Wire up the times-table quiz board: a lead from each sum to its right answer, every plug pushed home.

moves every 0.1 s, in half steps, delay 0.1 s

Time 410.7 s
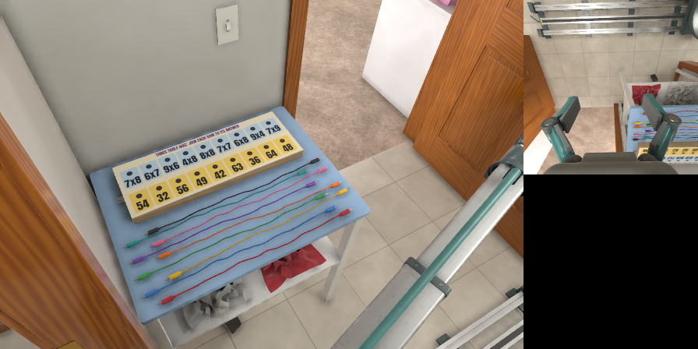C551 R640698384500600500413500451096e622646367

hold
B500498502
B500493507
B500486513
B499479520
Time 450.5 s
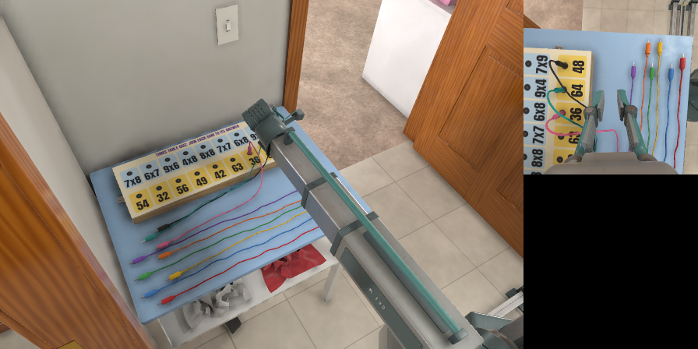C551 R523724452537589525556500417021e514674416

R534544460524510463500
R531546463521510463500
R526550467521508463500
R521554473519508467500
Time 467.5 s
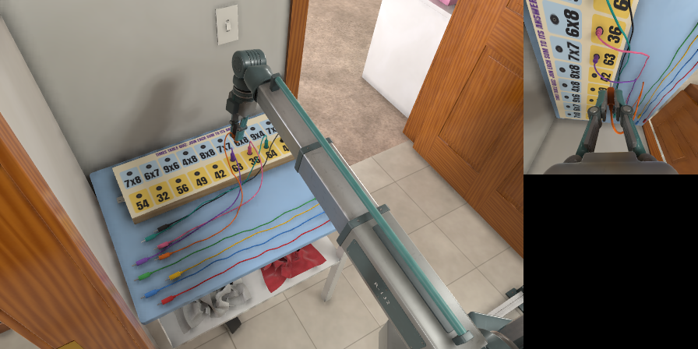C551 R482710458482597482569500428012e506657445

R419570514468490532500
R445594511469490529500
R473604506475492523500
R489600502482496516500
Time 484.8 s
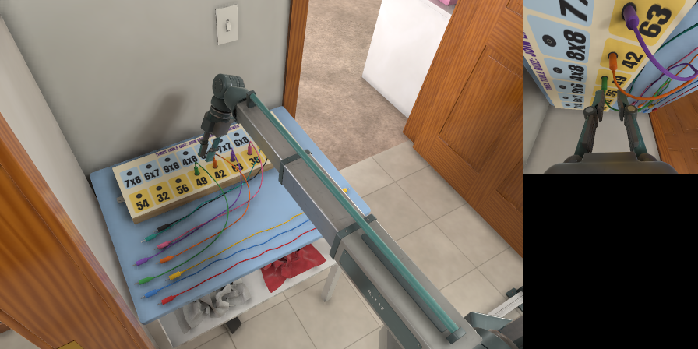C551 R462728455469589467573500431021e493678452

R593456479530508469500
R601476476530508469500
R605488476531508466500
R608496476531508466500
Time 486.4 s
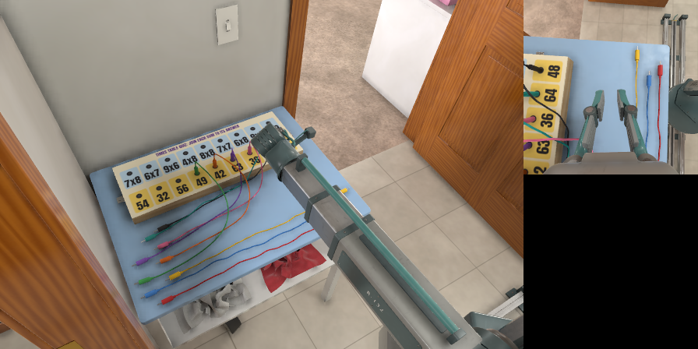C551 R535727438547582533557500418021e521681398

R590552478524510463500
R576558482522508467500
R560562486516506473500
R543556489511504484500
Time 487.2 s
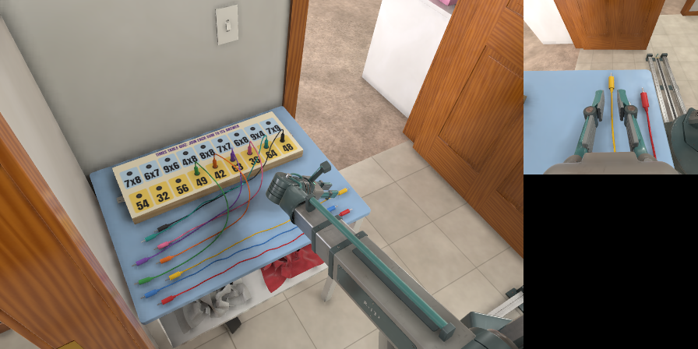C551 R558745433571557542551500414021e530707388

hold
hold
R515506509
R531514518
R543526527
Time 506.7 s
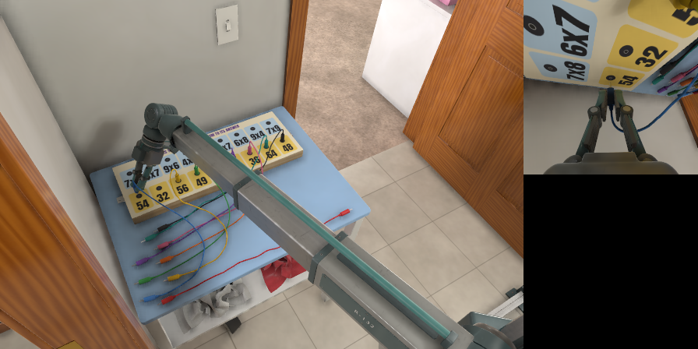C551 R411736430462582457575500434011e450689436

hold
hold
hold
hold
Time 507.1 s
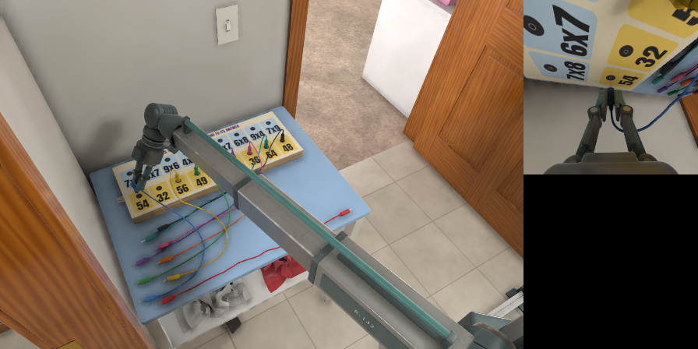C551 R411736430462582457575500434011e450689436

R503504501
R506508501
R504510502
R503510501
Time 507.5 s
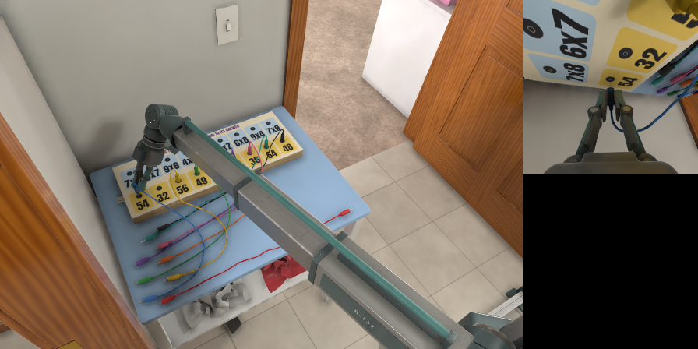C551 R412737430462582457575500434011e451689436

R500510500
R500514500
R500518500
R500524500
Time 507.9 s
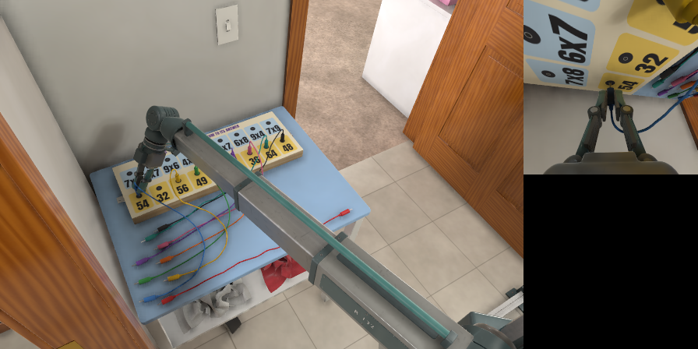C551 R412739430462582457575500434011e451691436

R500526500
R500528500
R500530500
R500528500
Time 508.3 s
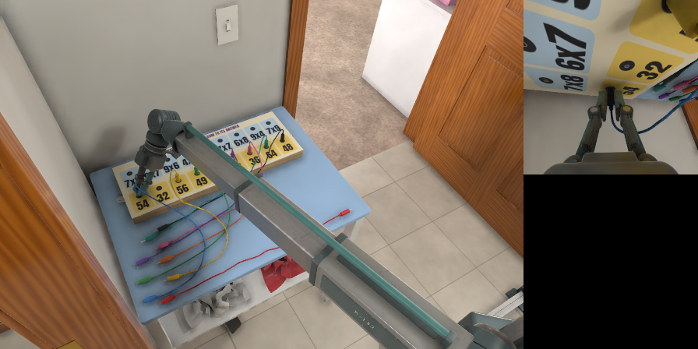C551 R412742430461582457575501433011e451694437

R500528500
R500526500
R500514500
R500502500
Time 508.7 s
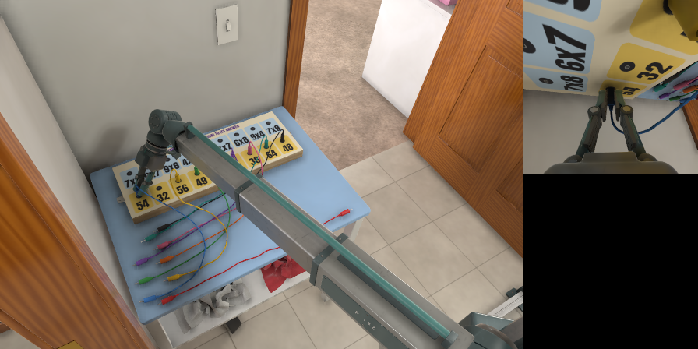C551 R412742430460581457575501433011e451695437

R500500500
R502498499
hold
hold
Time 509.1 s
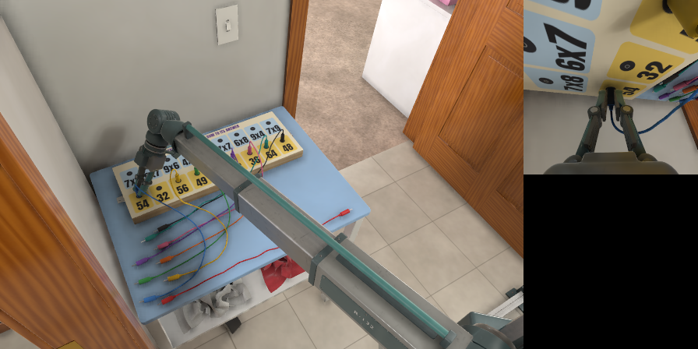C551 R412742430462582457575500434011e451694436

R502498499500500500510
hold
hold
hold
hold
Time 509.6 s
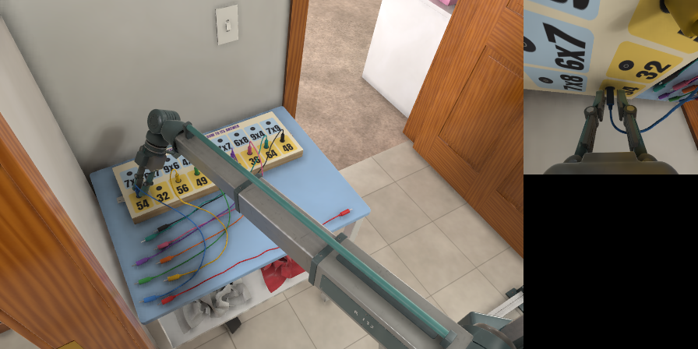C551 R412742430461582457575501433022e451694436

hold
R503490505
R510472512501500497500
R530448517506502494500
R552426512515504486500
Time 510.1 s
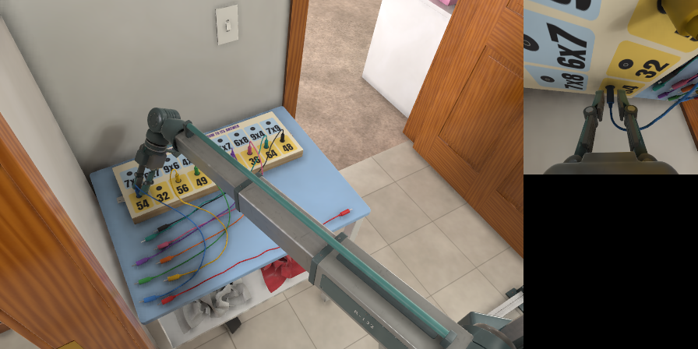C551 R412741431462582457575500434022e451692437

R575416502521506482500
R591416494525508477500
R602430489526508474500
R611446484528508473500
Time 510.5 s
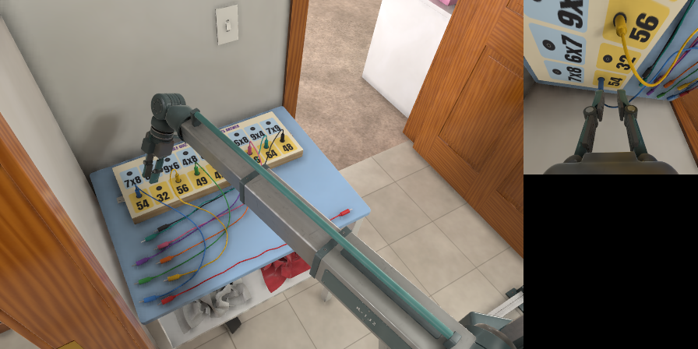C551 R424727432469590468572500431022e459676432

R617466482528508473500
R623482481527508471500
R625492484525508472500
R625496484525508472500
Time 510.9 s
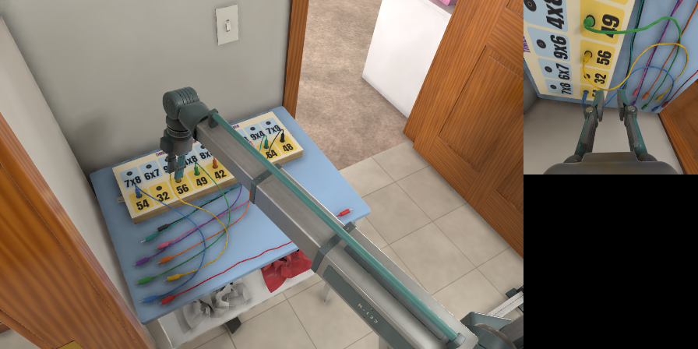C551 R445719429483597485569500427022e471666419

R624498483525508472500
R624498483525508472500
R624498483524508471500
R624500483524508471500
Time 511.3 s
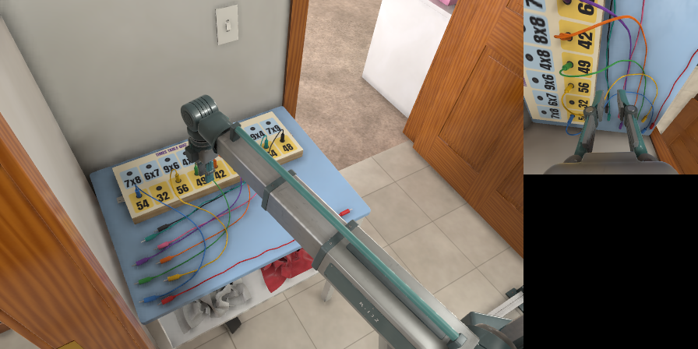C551 R464718426498600498566500424022e484664407

R624502483524508471500
R624506483523508469500
R624512483523508469500
R621522482523508469500
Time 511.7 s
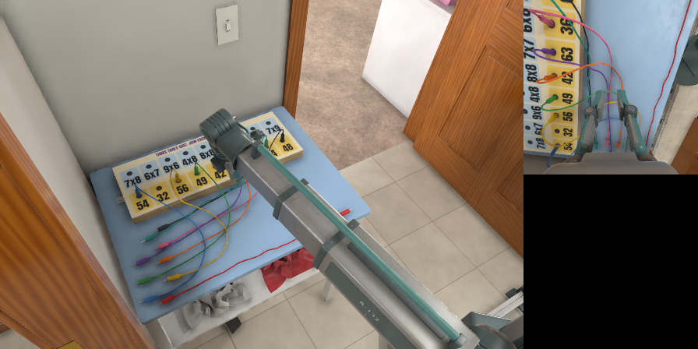C551 R489719423518597514561500421022e495666396

R620528483523508469500
R620532483523508469500
R618534484521508470500
R620534483520508468500
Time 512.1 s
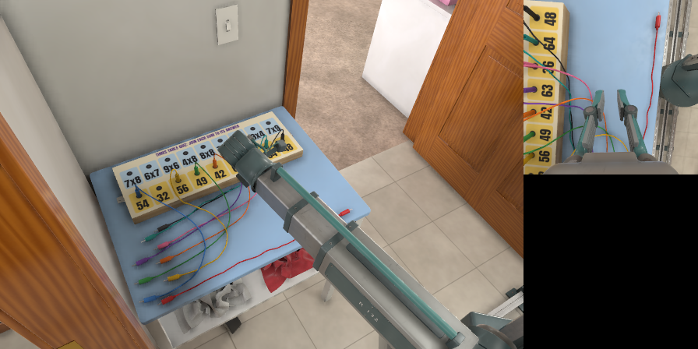C551 R510723420536590526557500418022e506674386

R618534484520508468500
R618536484520508468500
R617538482520508468500
R615544484520508468500
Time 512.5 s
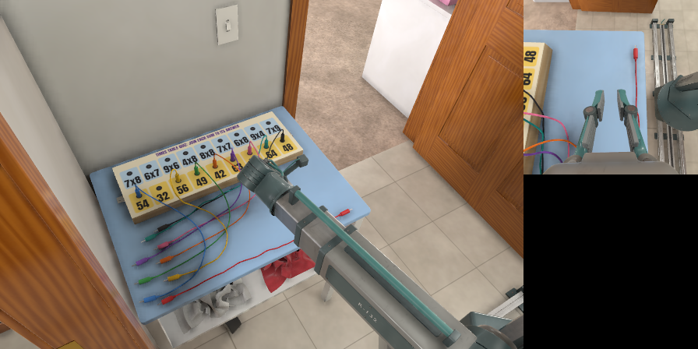C551 R529729417552579533554500416022e517685378

R602552485518506469500
R585560488516506473500
R566558491511504481500
R546550494
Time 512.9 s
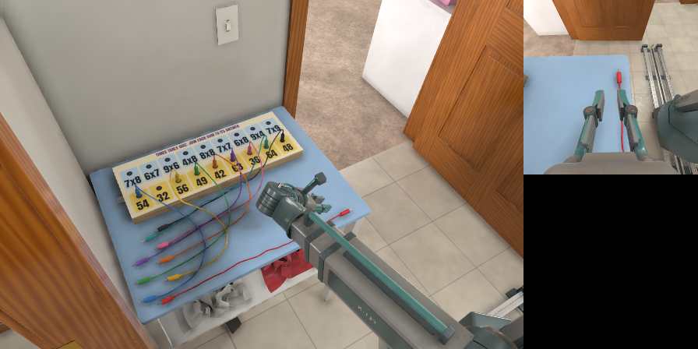C551 R550738414568562539550500413022e526699372

R530534495502502496500
hold
hold
hold
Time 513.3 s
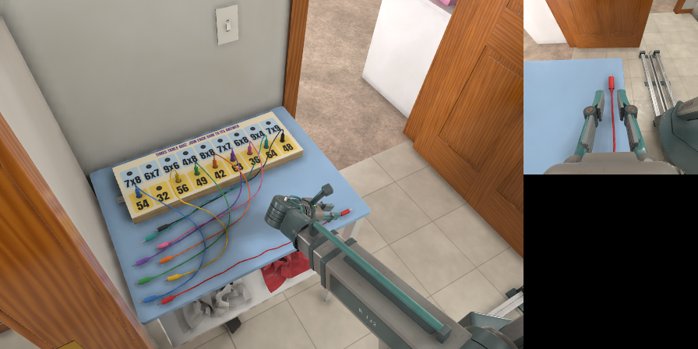C551 R557745413572557540548500413022e530707371

hold
R514508508
R530516517
R545526526
R549530528
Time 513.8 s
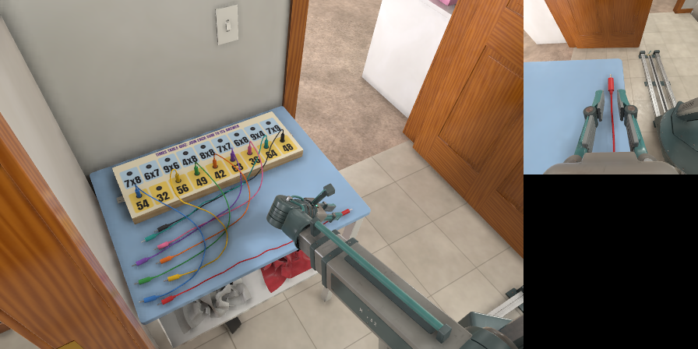C551 R559746414572557540548500412022e532708372

R540530522
R525524513
R510518505
R504514502
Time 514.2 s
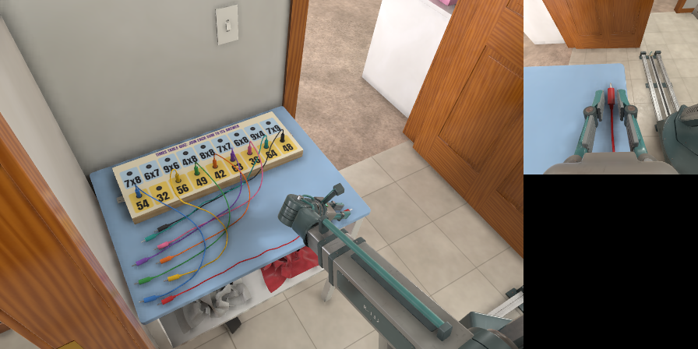C551 R566751418572557540548500412022e538712375

hold
R500504500
hold
R500502500500500500478
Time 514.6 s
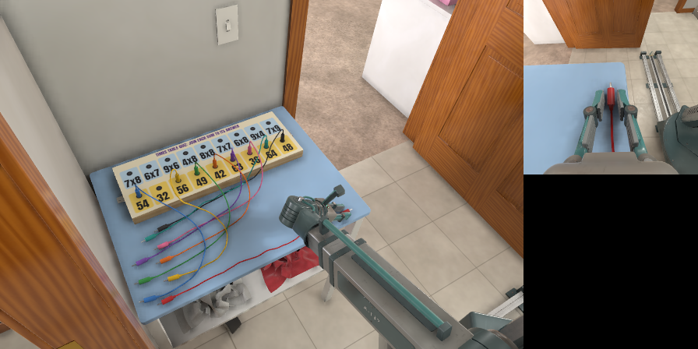C551 R567753418572557540548500412022e538713375

hold
hold
hold
hold
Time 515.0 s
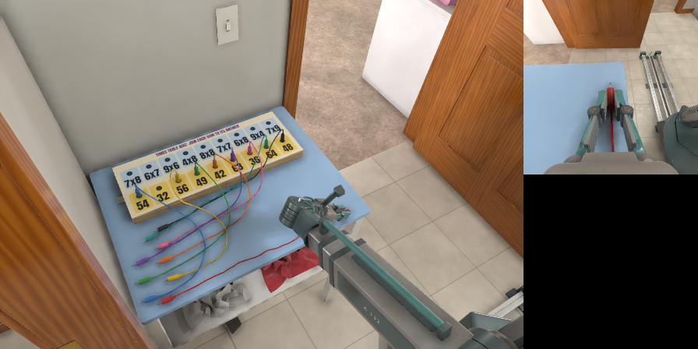C551 R567753418572557540548500412012e538713375

hold
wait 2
R498480501498498501500
R494456502496498505500
R476426503491496513500
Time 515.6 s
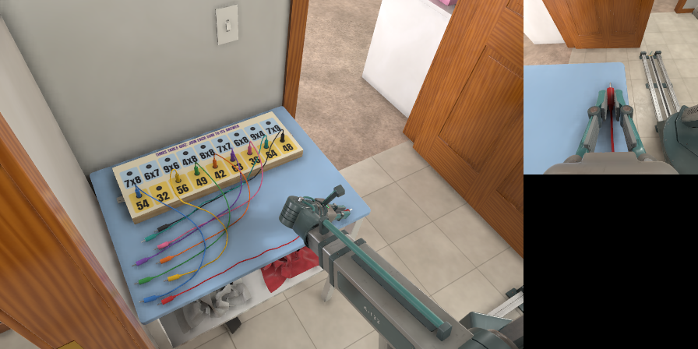C551 R567753418572557540548500412011e538713375

R454408506490496521500
R437400509486494526500
R430398509484494527500
R425400510484492527500
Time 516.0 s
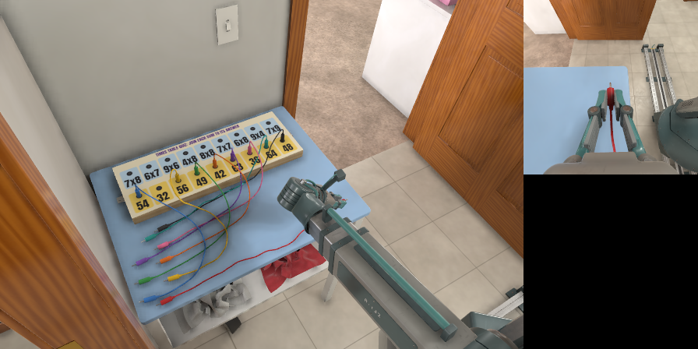C551 R560738419564567537551500414011e537696377

R419406511484492527500
R409420513482492528500
R400436514479492527500
R389452516479494527500
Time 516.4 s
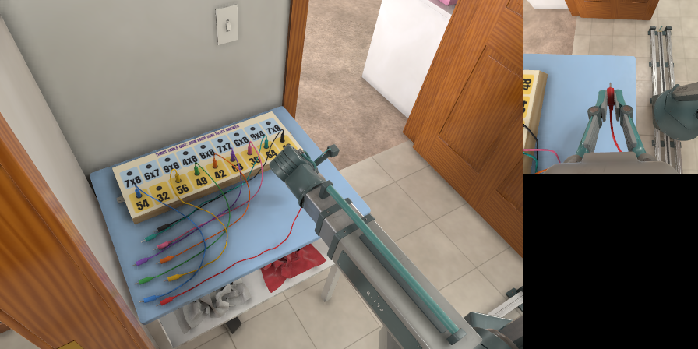C551 R546721421550580533555500416011e531676381

R382466516481494526500
R379474515481494526500
R379476515481492526500
R379476515479492527500
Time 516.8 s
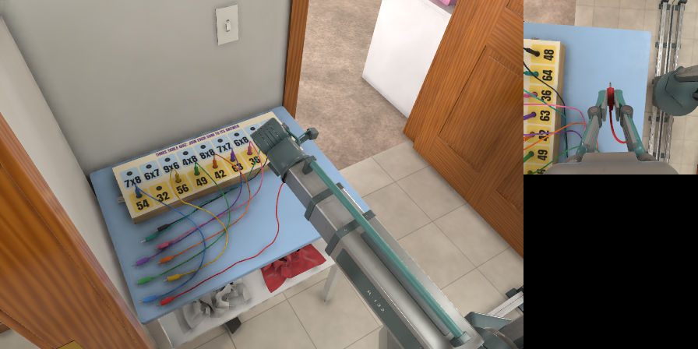C551 R526714424535591524558500418011e520665390

R379476515479492527500
R379480515479494527500
R379484515481494526500
R378490516481494526500
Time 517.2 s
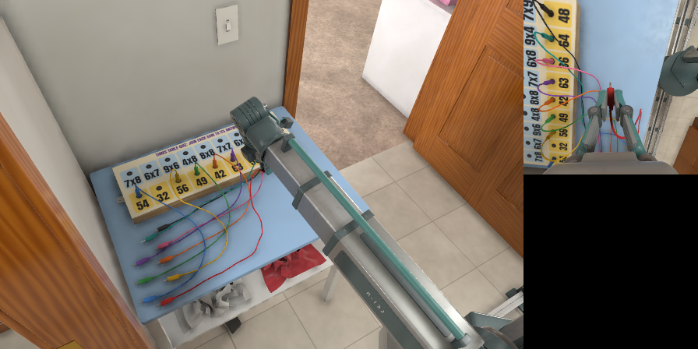C551 R507710426521597515561499421011e508658399

R376496517478492526500
R376500517478492526500
R376502517478492526500
R377504515478494526500
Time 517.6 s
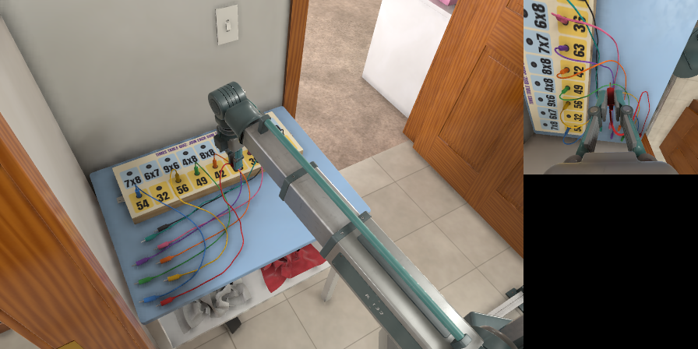C551 R482708430503600502565500424011e496656409

R377504515478494526500
R375504516477494524500
R375504516477494524500
R375504516477494524500
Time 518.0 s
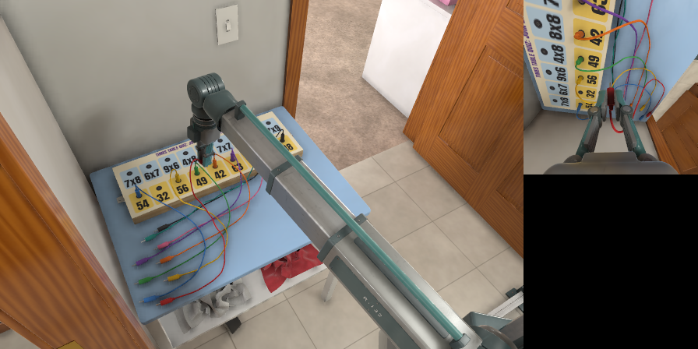C551 R460709433488599489568500427011e483657420

R378506516477494524500
R379518515476492525500
R388536514474492526500
R412568511474492526500
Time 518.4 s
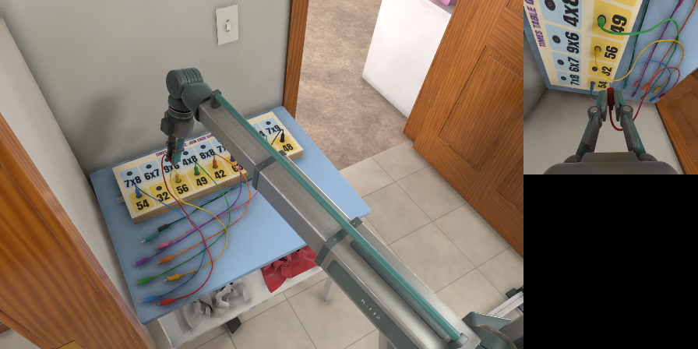C551 R439710436475593474571500430011e469660431

R442592509476494525500
R470602505481496519500
R488598503489496512500
R498578501494498506500
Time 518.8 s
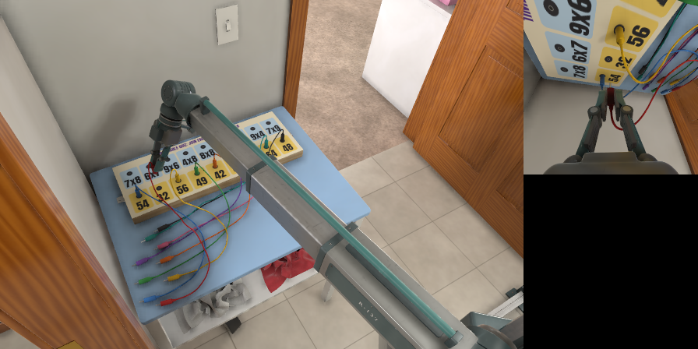C551 R426724438464584460574500433011e463677441

R500558500
R501532502
R500514500
hold
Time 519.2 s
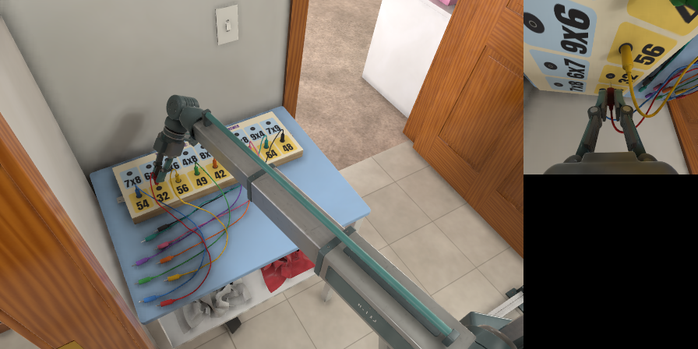C551 R426735438462582457575500434011e463688443

hold
hold
R503504501
R504508502
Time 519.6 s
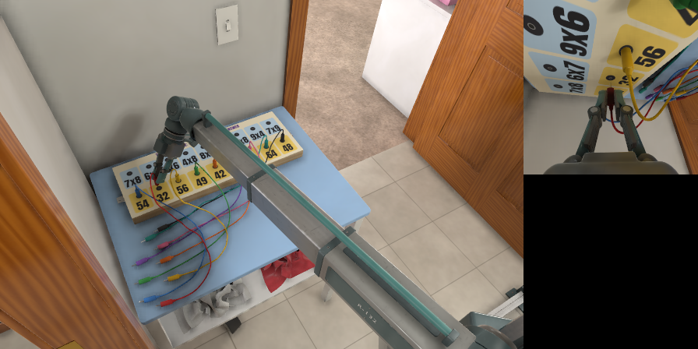C551 R426736438462582457575500434011e463689443

R504510502
R503510501
R500508500
R500510500
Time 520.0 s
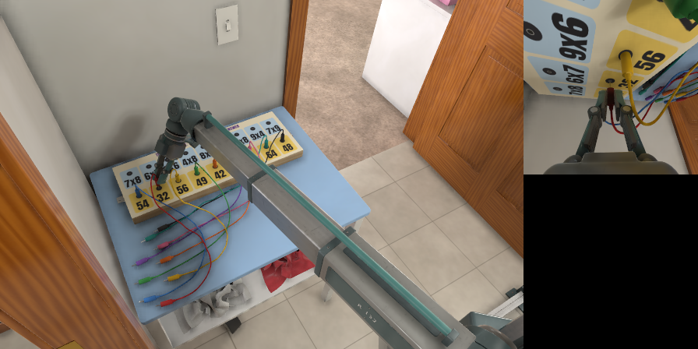C551 R426738438462582457575500434011e464690443

R500510500
R500510500
hold
R500506500
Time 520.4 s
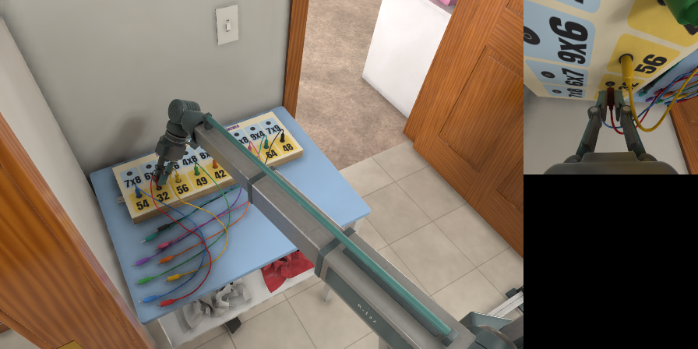C551 R426739438462582457575500434011e464692443

hold
hold
R500510500
R500518500
R500524500
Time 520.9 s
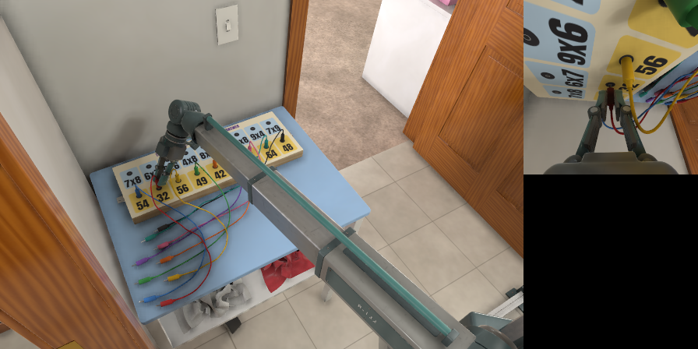C551 R426740438461582457575500434011e464692443

R502528499
R500530500
R500532500
R500528500
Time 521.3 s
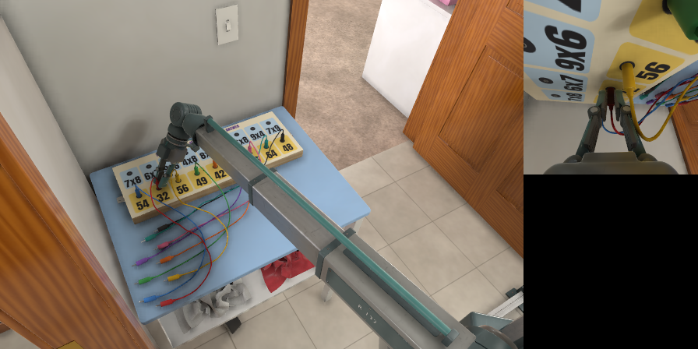C551 R426742438461581457575501434011e464694443

R500526500
R500514500
R500504500
R500500500
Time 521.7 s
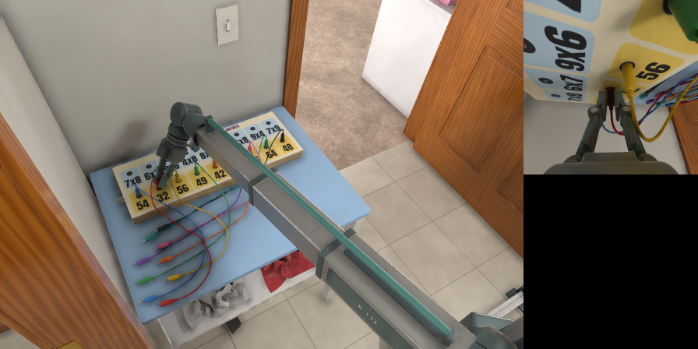C551 R426742438461581457575501434011e464695444

R502498499
hold
hold
R502498499500500500510
hold
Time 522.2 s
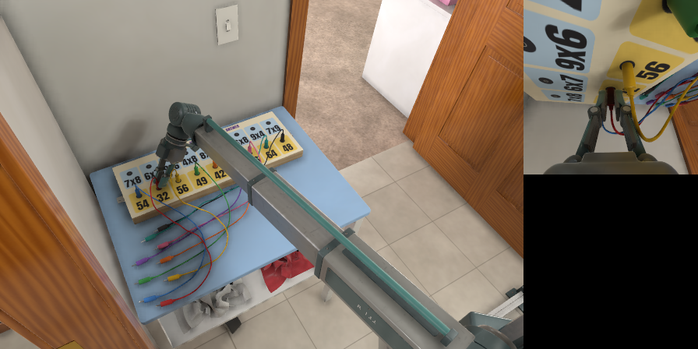C551 R426742438462582457575500434011e464694443

hold
hold
hold
hold
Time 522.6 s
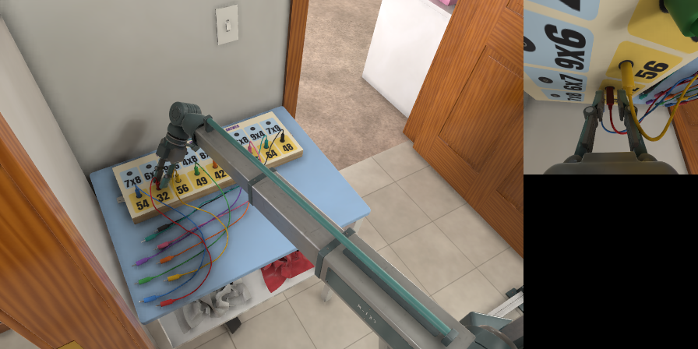C551 R426742438462582457575500434021e464694443

R503490505
R510472512501502497500
R517458515504510495500
R518452510506524491500
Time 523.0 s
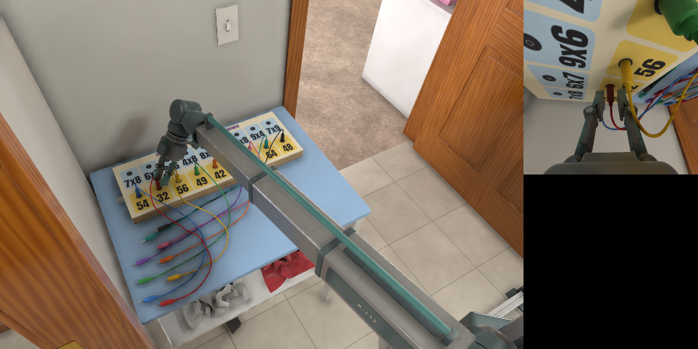C551 R427740439462582457575500433021e464692443

R516454499510534489500
R511458488512540485500
R509458480512542485500
R507458477511542484500
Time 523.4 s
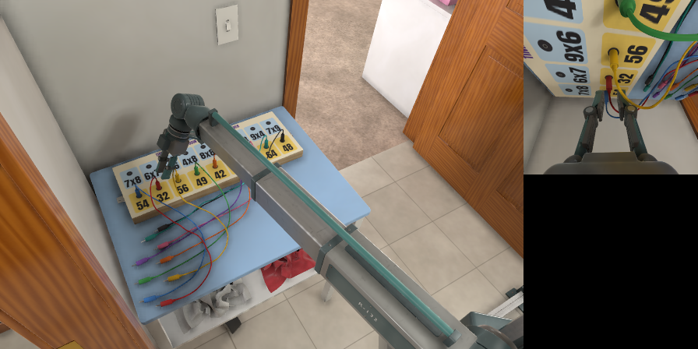C551 R430732439461586468562499421021e468683438

R508460476509542485500
R506458475508542483500
R507460474508542483500
R506458475507542481500
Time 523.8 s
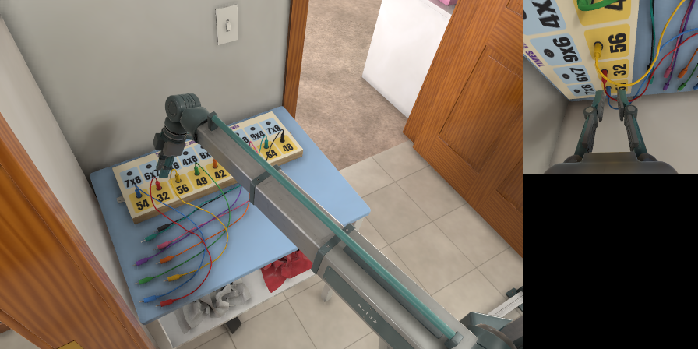C551 R431724434464592485536499407021e468674426

R506462472505542482500
R506466472504542481500
R508472469503542482500
R510482463500542481500
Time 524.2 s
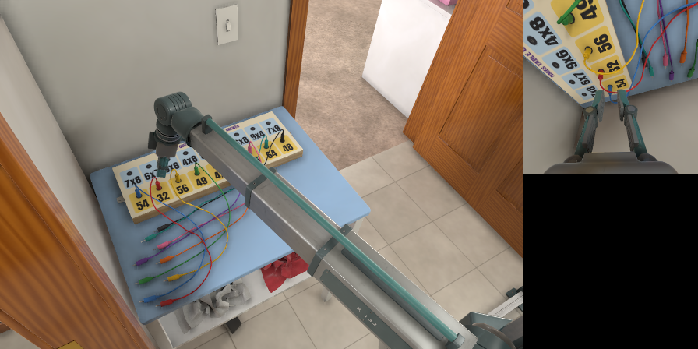C551 R432717430473596497511500401021e466665415

R512490459500542481500
R510494456500542481500
R511496455497542481500
R511498455495542482500
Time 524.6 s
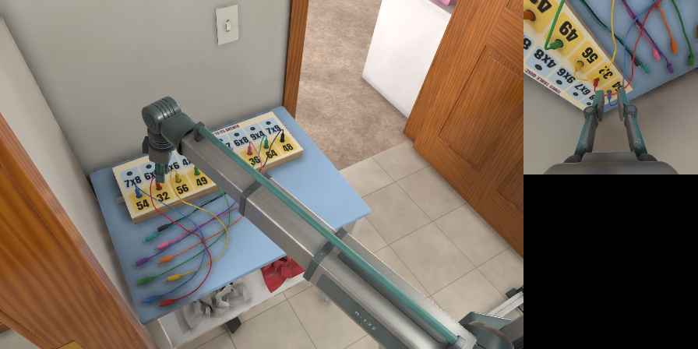C551 R434715422484599502485500401021e462662405

R513500456495542482500
R511500455494542483500
R511500455493540481500
R511500455491540482500
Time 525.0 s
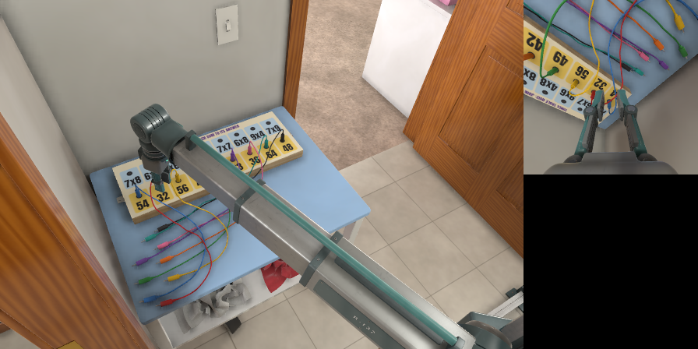C551 R436715414495600502460500408021e458661398

R510500456489542483500
R510500456488542484500
R511500458488542484500
R513500456488542484500
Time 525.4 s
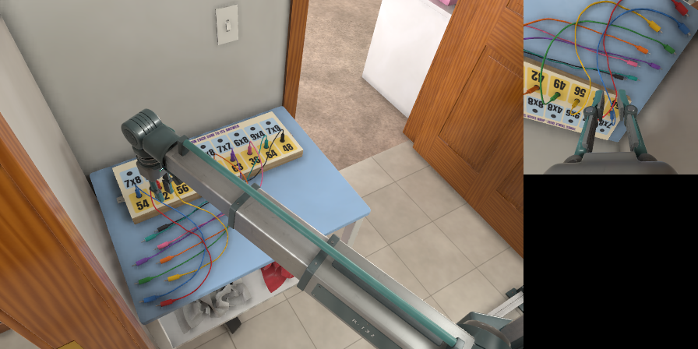C551 R438715407504600496441499419021e455661394

R513498456487542487500
R511498458485542488500
R511500458484542489500
R511502458484542489500
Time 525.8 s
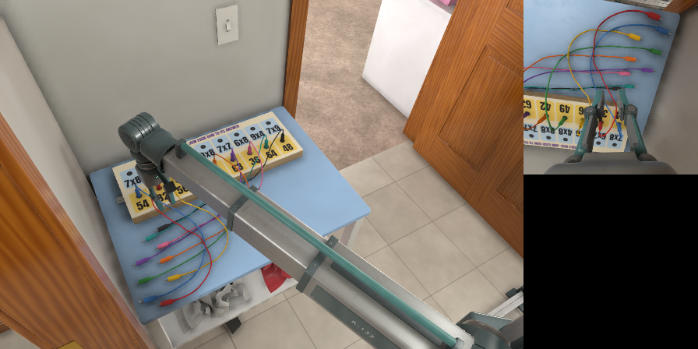C551 R440714400510599486422499437021e454661392

R511504458484540489500
R510508460483540492500
R511512462483542492500
R512518464481542493500
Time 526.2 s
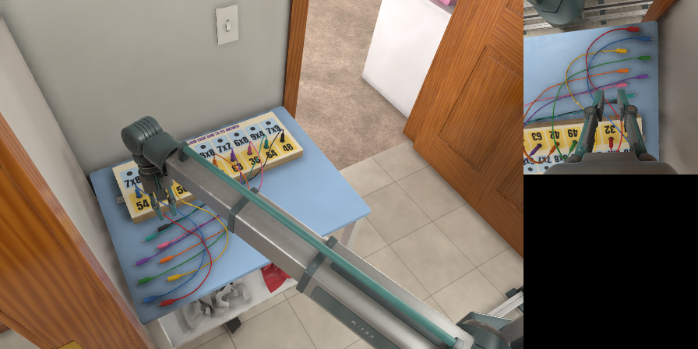C551 R442715392511596474409500459021e455663392

R512520464481542496500
R512522466481542496500
R512522466480542498500
R511522465480542498500
